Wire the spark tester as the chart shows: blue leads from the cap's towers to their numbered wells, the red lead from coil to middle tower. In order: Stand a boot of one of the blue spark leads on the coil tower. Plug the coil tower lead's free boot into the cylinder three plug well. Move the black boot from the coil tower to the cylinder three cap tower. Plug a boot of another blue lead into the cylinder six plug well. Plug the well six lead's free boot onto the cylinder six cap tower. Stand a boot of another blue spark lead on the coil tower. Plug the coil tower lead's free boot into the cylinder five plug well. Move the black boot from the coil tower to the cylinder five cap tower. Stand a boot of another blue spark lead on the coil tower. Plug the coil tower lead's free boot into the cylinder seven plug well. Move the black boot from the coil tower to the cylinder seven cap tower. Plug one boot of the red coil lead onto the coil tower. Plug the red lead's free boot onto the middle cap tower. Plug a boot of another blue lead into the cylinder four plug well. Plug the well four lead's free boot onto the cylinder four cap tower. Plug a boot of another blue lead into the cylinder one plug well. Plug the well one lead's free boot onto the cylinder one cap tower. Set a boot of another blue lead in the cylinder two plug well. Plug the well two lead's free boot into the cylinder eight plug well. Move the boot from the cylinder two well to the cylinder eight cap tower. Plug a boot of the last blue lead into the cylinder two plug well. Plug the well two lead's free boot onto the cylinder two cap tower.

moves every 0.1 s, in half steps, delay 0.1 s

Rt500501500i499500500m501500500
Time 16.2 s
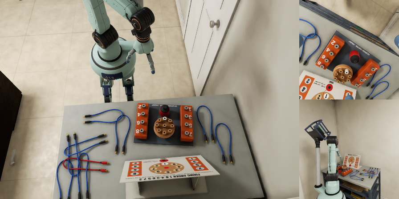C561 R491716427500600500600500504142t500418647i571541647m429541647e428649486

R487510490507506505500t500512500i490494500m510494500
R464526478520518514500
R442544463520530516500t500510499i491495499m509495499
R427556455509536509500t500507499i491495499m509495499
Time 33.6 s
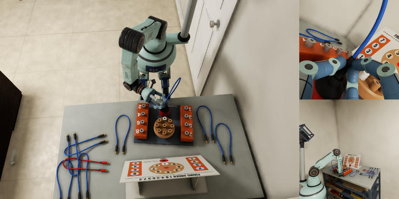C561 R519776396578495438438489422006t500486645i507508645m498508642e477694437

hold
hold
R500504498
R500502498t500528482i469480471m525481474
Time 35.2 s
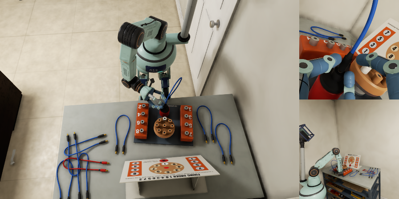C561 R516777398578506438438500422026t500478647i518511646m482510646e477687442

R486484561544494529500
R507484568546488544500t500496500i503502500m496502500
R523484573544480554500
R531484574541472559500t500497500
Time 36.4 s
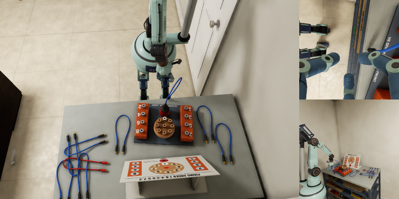C561 R526771438519598501472506404034t500475647i522512646m478512646e508649500

R534504479487474542500
R533504481478478537500
R529502484469484529500
R522502489467490519500
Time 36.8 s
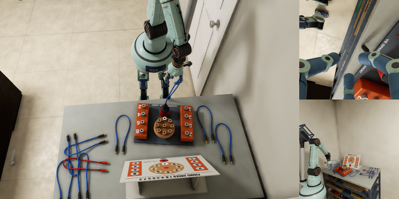C561 R533772434486599493493492401034t500475647i522512646m478512646e511650493

R513502496478494509500
hold
hold
R498500498
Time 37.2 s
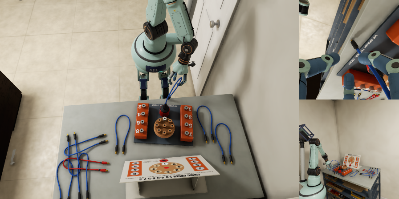C561 R536772432478595477499476403034t500475647i522512646m478512646e512650494

R498504498498500500500t500501500i499500500m501500500
R495520493494500501500
R490540486488498500500
R485558479484496499500
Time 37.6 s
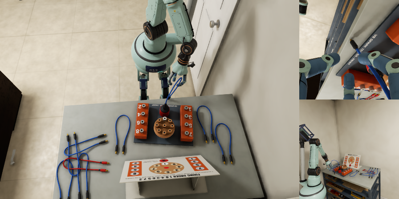C561 R535774431478594475499474403033t500475647i521512646m479512646e513651492

R483564477484496499500
R486560475488498500500
R488552474492498501500
R490544472
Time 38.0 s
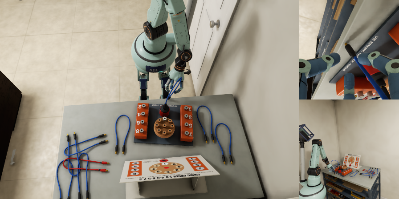C561 R532787426479591464501464407033t500476647i521512646m479512646e519654482

R492534474
R493526483
R494518489
R499510496
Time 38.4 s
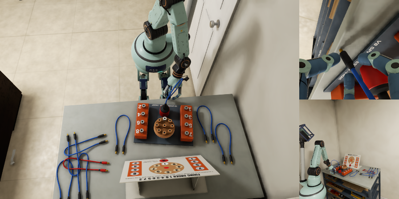C561 R530795420479590463502462407033t500476647i521512646m479512646e523659472

hold
R500500500
hold
hold
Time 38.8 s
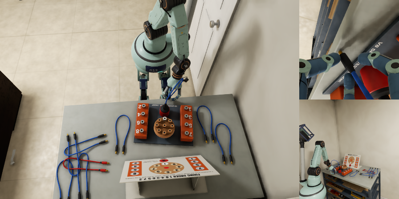C561 R530796420479590463502462407033t500476647i521512646m479512646e524659470

hold
R501500496t500505500i496498500m504498500
Rt500511500i491495500m509495500
R501500496t500509500i493496500m507496500
Rt500510496i487492494m512493494
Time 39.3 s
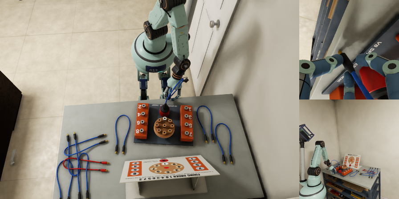C561 R530796419479590462502462408020t500483647i516510647m484509647e524660470

Rt500503500i497498500m503498500
Rt500511495i487492493m513492493
Rt500524485i471484477m529484478
Rt500534474i461478459m539478460
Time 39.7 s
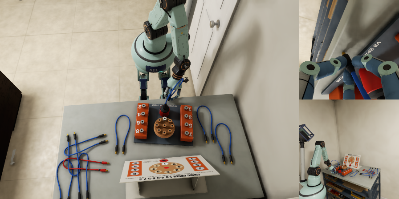C561 R530796419479590462502462408010t500488646i511506646m488506645e524660470

Rt500530478i464480465m536480465
Rt500527480i466481468m535480467
hold
hold
R502482500498504498500t500527480i465481467m536480466
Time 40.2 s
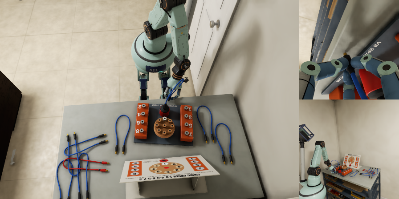C561 R530796419479590462502462408007t500490644i511506644m489506645e524660470

R503462496499512496500
R508440487500524490500
R518424479500536486500
R532418465501546484500
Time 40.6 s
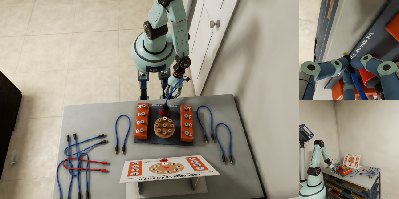C561 R531788418479591464492462408007t500490644i511506644m489506645e520656476

R548422455501550484500
R560436443501552484500
R562452431501550484500
R555472420500546488500
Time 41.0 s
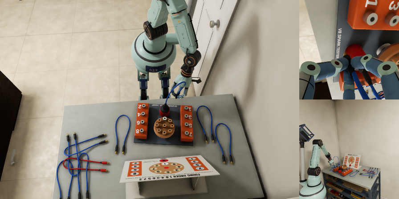C561 R540772409479594472455465418007t500490644i511506644m489506645e519655480

R548488417500544490500
R535504423499536492500i464482467m536480465
R521514431499526494500
R509518447499518496500
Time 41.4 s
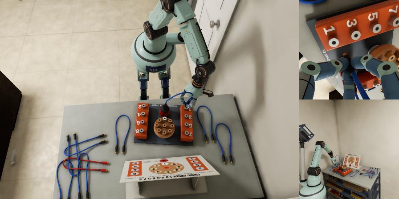C561 R551768392478596480428470437007t500490644i510506644m489506645e527662467

R502518462498510498500
R501510480498504498500
hold
hold
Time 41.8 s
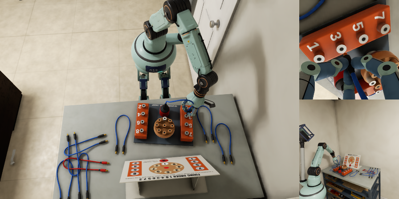C561 R552772383479596482422472444007t500490644i510506644m489506645e529667459

R500500500
hold
R502506500500500502500
R501514504499500504500
